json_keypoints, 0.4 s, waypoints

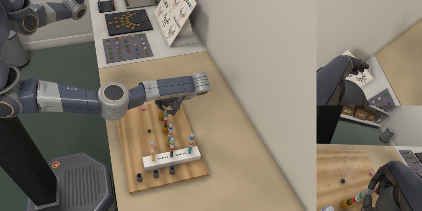R 573 -132 150, -5 0 -100, -67 74 4, 3, tips 17 33 107, 18 59 109, 7 44 74, -10 40 66, -21 39 59. L 505 339 417, 0 0 -100, -100 0 0, 96, tips 15 12 123, 21 -106 124, 4 -106 125, -13 -107 122, -28 -104 102. Base. Camera 390 -814 974, 15 65 -74, 97 -23 -1
{"right": {"points": [579.1, -132.8, 270.0, 580.7, -141.2, 149.7, 565.1, -123.8, 150.6], "thumb": [17.3, 32.8, 106.9], "index": [18.1, 58.6, 108.7], "middle": [6.5, 43.6, 74.2], "ring": [-10.3, 40.1, 65.8], "little": [-21.1, 39.4, 59.3]}, "left": {"points": [505.1, 338.7, 536.7, 446.8, 338.7, 416.9, 562.8, 338.7, 416.6], "thumb": [15.1, 12.0, 123.1], "index": [21.1, -105.7, 124.2], "middle": [4.0, -106.2, 125.3], "ring": [-12.5, -106.9, 121.5], "little": [-28.1, -104.4, 102.2]}, "base": [0.0, 0.0, 0.000]}

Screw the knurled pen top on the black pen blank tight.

{"right": {"points": [579.3, -133.5, 269.0, 579.1, -140.8, 148.8, 566.9, -125.0, 149.5], "thumb": [18.3, 36.0, 104.0], "index": [19.2, 54.7, 105.6], "middle": [6.5, 43.6, 71.2], "ring": [-10.3, 40.1, 62.8], "little": [-21.1, 39.4, 57.3]}, "left": {"points": [505.3, 339.1, 536.5, 447.0, 339.1, 416.7, 563.0, 339.1, 416.4]}, "base": [0.1, 0.1, 0.000]}
